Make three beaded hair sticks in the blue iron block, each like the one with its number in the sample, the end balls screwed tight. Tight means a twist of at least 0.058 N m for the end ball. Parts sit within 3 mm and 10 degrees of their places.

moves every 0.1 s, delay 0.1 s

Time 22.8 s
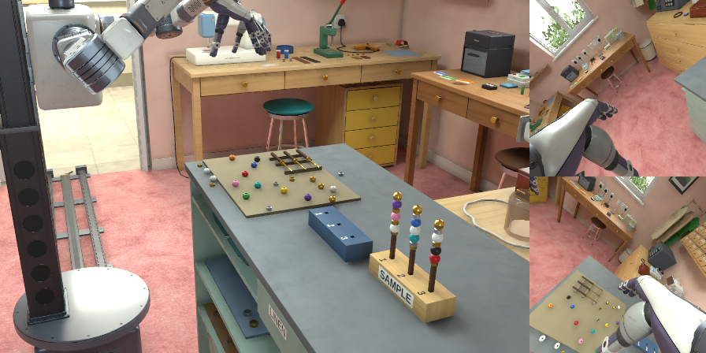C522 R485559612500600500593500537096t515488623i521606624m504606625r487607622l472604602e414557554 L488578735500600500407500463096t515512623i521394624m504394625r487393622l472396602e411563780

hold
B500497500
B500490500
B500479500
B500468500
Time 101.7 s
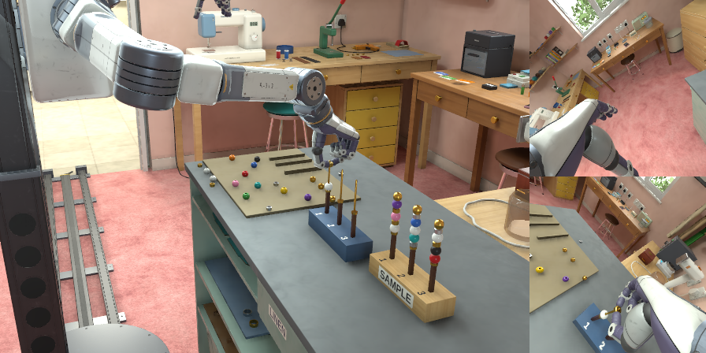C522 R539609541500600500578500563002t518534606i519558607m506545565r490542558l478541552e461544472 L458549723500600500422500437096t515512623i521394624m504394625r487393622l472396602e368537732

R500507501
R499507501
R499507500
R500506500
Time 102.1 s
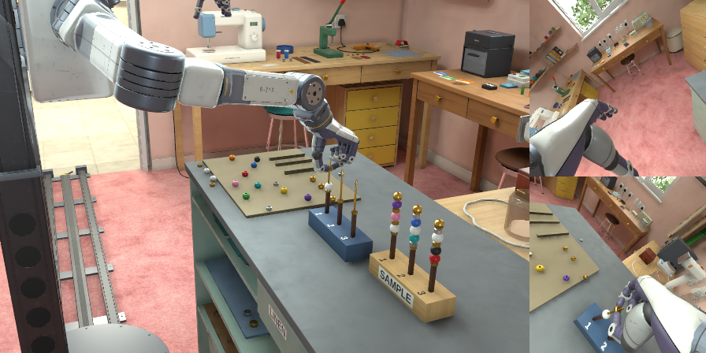C522 R539612541500600500577500563002t518534606i519558607m506545565r490542558l478541552e461545472 L458549723500600500422500437096t515512623i521394624m504394625r487393622l472396602e368537732

R500506500
R500506500
R500506500
R500506500
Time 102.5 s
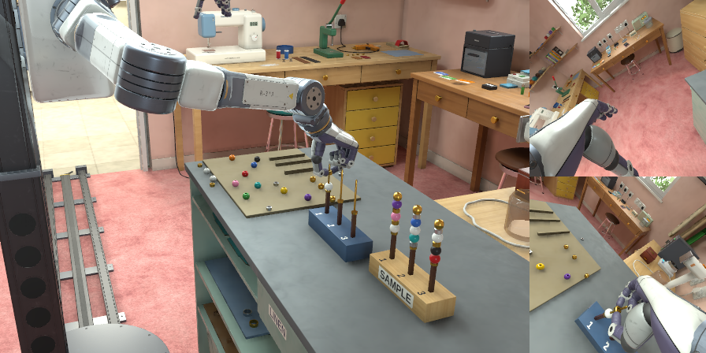C522 R539614541500600500577500563002t518534606i519558607m506545565r490542558l478541552e461546472 L458549723500600500422500437096t515512623i521394624m504394625r487393622l472396602e368537732

R500507500
R500507500
R500506501
R500506501
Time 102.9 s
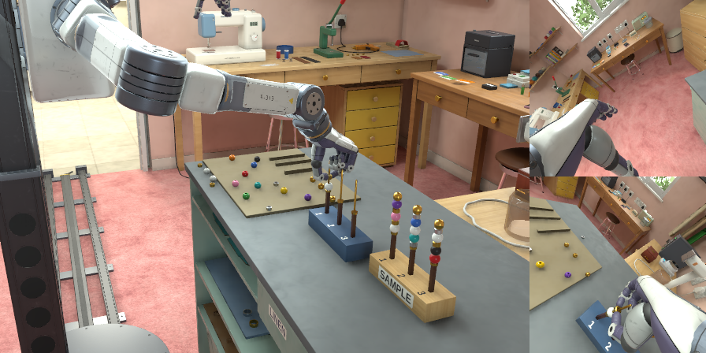C522 R539617541500600500577500563002t518534606i519558607m506545565r490542558l478541552e462546473 L458549723500600500422500437096t515512623i521394624m504394625r487393622l472396602e368537732

R499505501
R500504500t500502499i500498500
R500502500t499500500i500499500
Rt500498500i500502500
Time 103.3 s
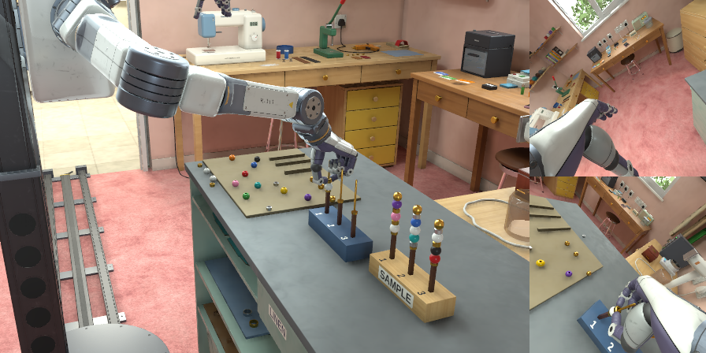C522 R538619542500600500578500563002t518534606i519558607m506545565r490542558l478541552e462547473 L458549723500600500422500437096t515512623i521394624m504394625r487393622l472396602e368537732

Rt500495500i500504499
Rt500493500i499508499m500499502r500500502l500500502
Ri499507500m500499505r500500503l500500503
Rt500498500m500500506r500500504l500500503
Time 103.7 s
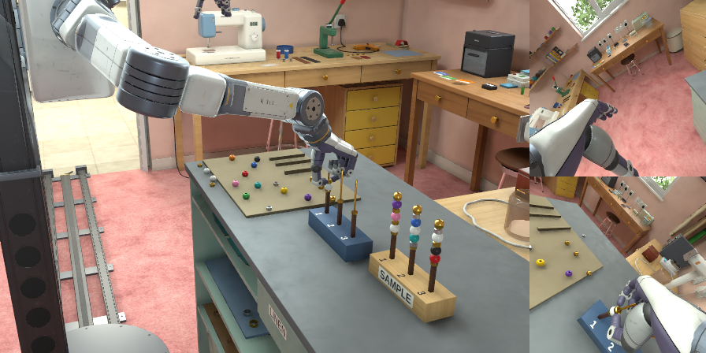C522 R539619542500600500578500563007t517530606i519561607m506545565r490542558l478541552e462547473 L458549723500600500422500437096t515512623i521394624m504394625r487393622l472396602e368537732

Rm500500506r500500504l501498505
Rm500500505l501498503
Rl501499503
Rr500500502
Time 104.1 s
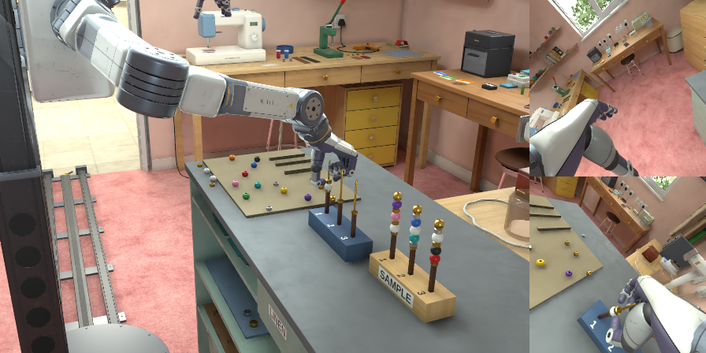C522 R539619542500600500578500563013t517527606i518567607m506544572r490541563l479540557e462547473 L458549723500600500422500437096t515512623i521394624m504394625r487393622l472396602e368537732

hold
Rr500499501l500500501
R500499500r500499501
R500494500
R500486500
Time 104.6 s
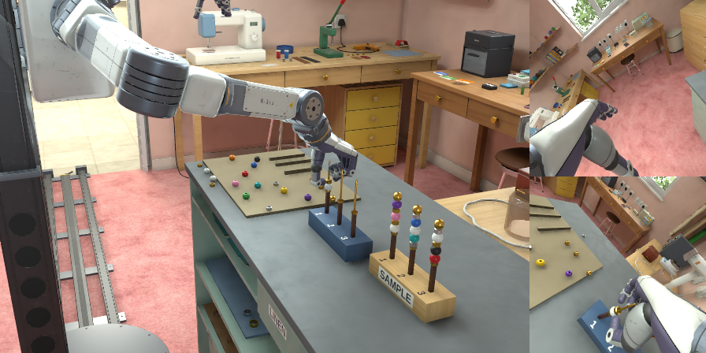C522 R538619542500600500577500563013t517527606i518567607m506544574r490540566l479539560e462547473 L458549723500600500422500437096t515512623i521394624m504394625r487393622l472396602e368537732

R500472500
R499460501t500499500i500501500
R496453504
R491456510
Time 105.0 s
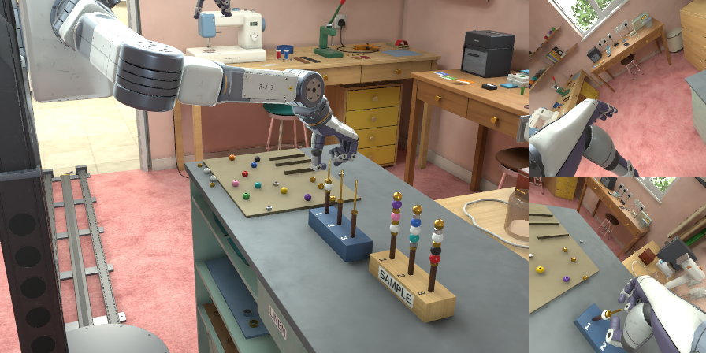C522 R538608542500600500578500563014t517527606i518567607m506544574r490540566l479539560e461544472 L458549723500600500422500437096t515512623i521394624m504394625r487393622l472396602e368537732

R480478521
R470505532
R463521540
R461525542e508508505
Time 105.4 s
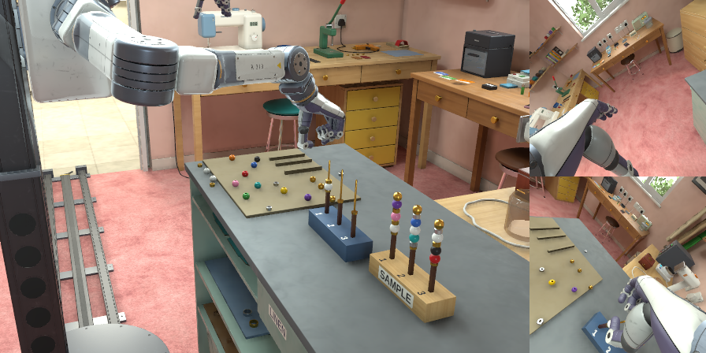C522 R530601550500600500578500563014t517526606i518568607m506544574r490540566l479539560e460542471 L458549723500600500422500437096t515512623i521394624m504394625r487393622l472396602e368537732

R461525541
R462524541
R461525541
R462525541
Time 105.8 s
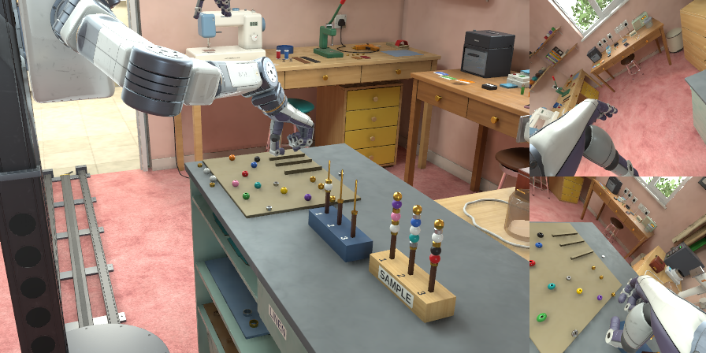C522 R517610563500600500578500563014t517526606i518568607m506544574r490540566l479539560e463547474 L458549723500600500422500437096t515512623i521394624m504394625r487393622l472396602e368537732

R462524541
R462524542
R461524542500501500500
R462525541
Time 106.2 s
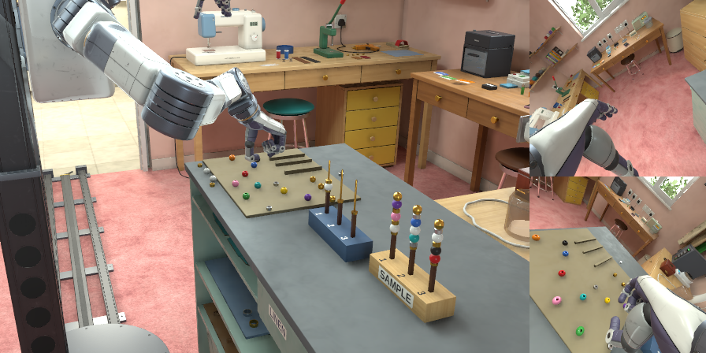C522 R500620581500600500578500563014t517526606i518568607m506544574r490540566l479539560e470558482 L458549723500600500422500437096t515512623i521394624m504394625r487393622l472396602e368537732

R465525537e512538533
R468527534e508535532
R477528525
R485528516
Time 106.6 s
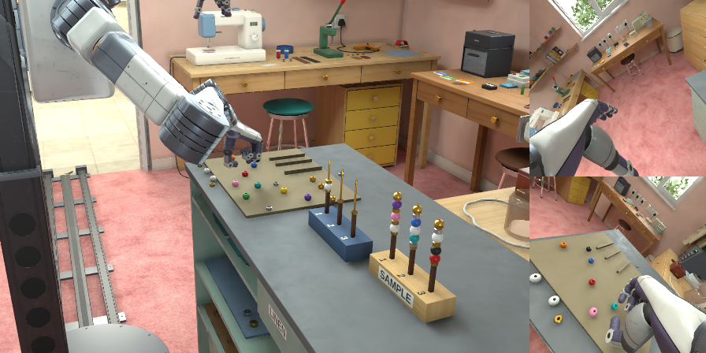C522 R487630594500600500578500562014t517526606i518568607m506544574r490540566l479539560e474573494 L458549723500600500422500437096t515512623i521394624m504394625r487393622l472396602e368537732

R492524507
R496519503
R499511501
hold
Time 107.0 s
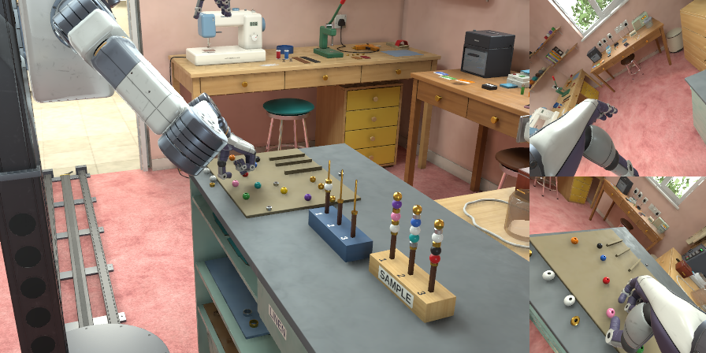C522 R484638597500600500578500562014t517526606i518568607m506544574r490540566l479539560e472580499 L458549723500600500422500437096t515512623i521394624m504394625r487393622l472396602e368537732

hold
R500500500
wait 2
R500504499
R500508499
R500511499
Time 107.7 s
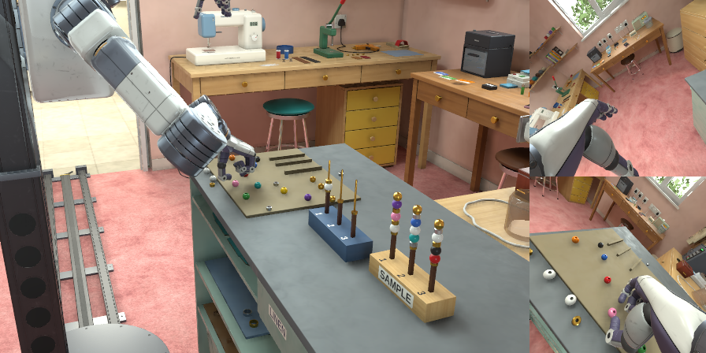C522 R484639597500600500578500562014t517526606i518568607m506544574r490540566l479539560e472581499 L458549723500600500422500437096t515512623i521394624m504394625r487393622l472396602e368537732

R500512500
R500511501
R500510500
hold
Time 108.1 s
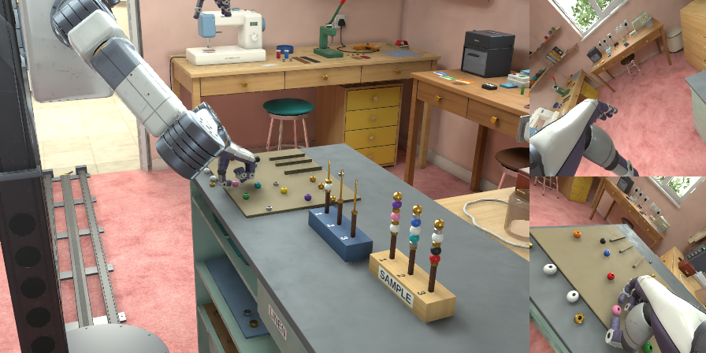C522 R484644597500600500578500562014t517526606i518568607m506544574r490540566l479539560e471582499 L458549723500600500422500437096t515512623i521394624m504394625r487393622l472396602e368537732

R500503500
R500501500
Rt500505500i500496500
Ri500496501
Ri500496501
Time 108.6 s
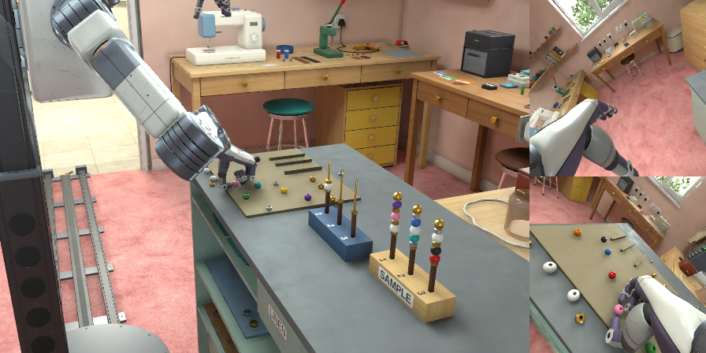C522 R484645597500600500578500562014t517526606i518568607m506544574r490540566l479539560e471583499 L458549723500600500422500437096t515512623i521394624m504394625r487393622l472396602e368537732

Ri500496500
Rt500501500i500495500
Rt500498500
Rt500496500i501496500
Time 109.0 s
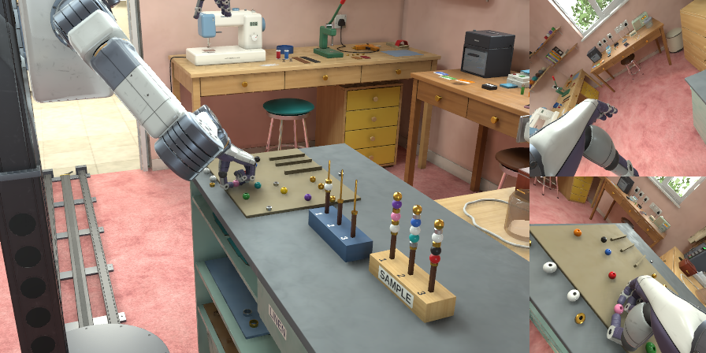C522 R484645597500600500578500562006t517531606i518562607m506544574r490540566l479539560e471583499 L458549723500600500422500437096t515512623i521394624m504394625r487393622l472396602e368537732

Rt500501500i500499500
Rt500505499i500498499m500500497r500500497l500500497
hold
Ri501497499m500500497
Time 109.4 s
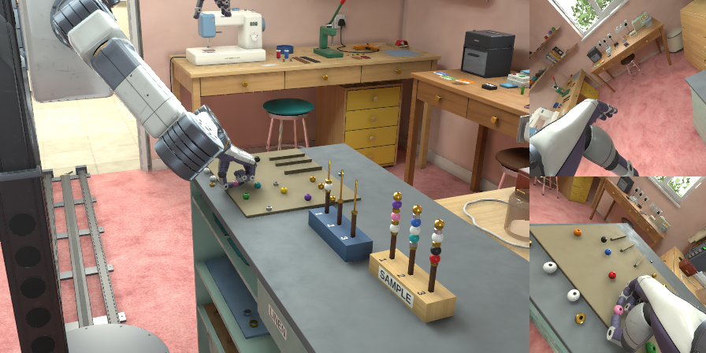C522 R484645597500600500578500562006t517531606i518559607m506544573r490540565l479539559e471583499 L458549723500600500422500437096t515512623i521394624m504394625r487393622l472396602e368537732

Rm500500497r500500497l501500498
Rt501503499m500500497l501501498
Ri500497499m500500497r499500497l501501498
Rm500500497r499500497l500500498
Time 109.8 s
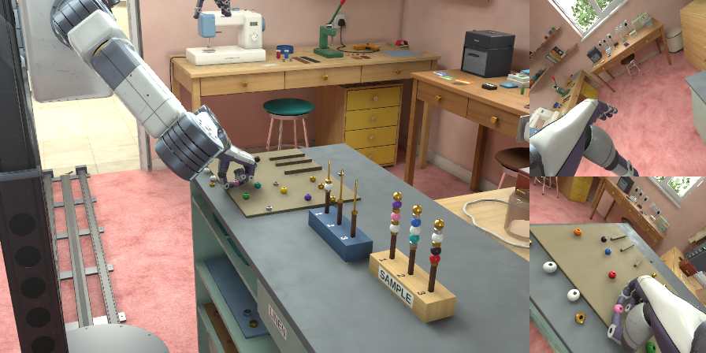C522 R484645597500600500578500562004t518532606i519560607m507544569r491540561l479540556e471583499 L458549723500600500422500437096t515512623i521394624m504394625r487393622l472396602e368537732

R500500500
R500497500t500502499m500500497r500501498l500501498
R500491500
R501482500
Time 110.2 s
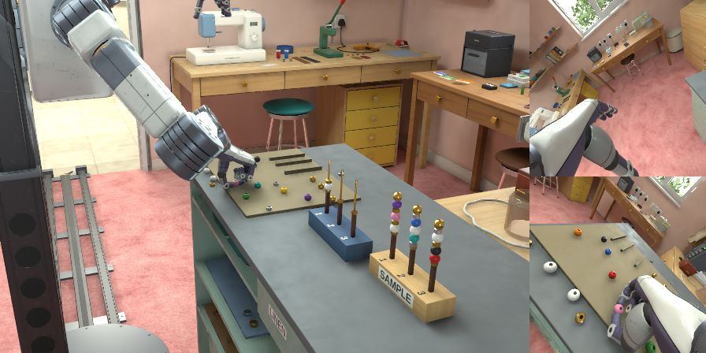C522 R484645597500600500578500562004t518533606i518560607m507544566r490540559l479540553e471583499 L458549723500600500422500437096t515512623i521394624m504394625r487393622l472396602e368537732

R502473498
R511467489i501496499m500501500r500501499e508477488
R520465479
R530467469
